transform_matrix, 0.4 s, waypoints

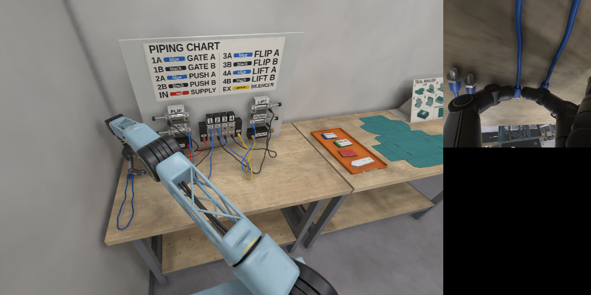R 789 368 10, -36 -28 -89, 36 -92 15, 10, tips 0 -17 158, 30 125 157, 0 17 160, -30 125 157. Base. Head -16 40. Camera 22 180 750, 74 -21 -64, -28 -96 0
matrix: 0.863 0.360 -0.356 0.789 0.269 -0.921 -0.280 0.368 -0.429 0.146 -0.892 0.010; gripper: 0.010; thumb: 0.000 -0.017 0.158; index: 0.030 0.125 0.157; middle: 0.000 0.017 0.160; ring: -0.030 0.125 0.157
base: 0.000 0.000 0.000
head: -0.281 0.698

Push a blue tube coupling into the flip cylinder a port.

gripper: 0.005; thumb: 0.000 -0.010 0.158
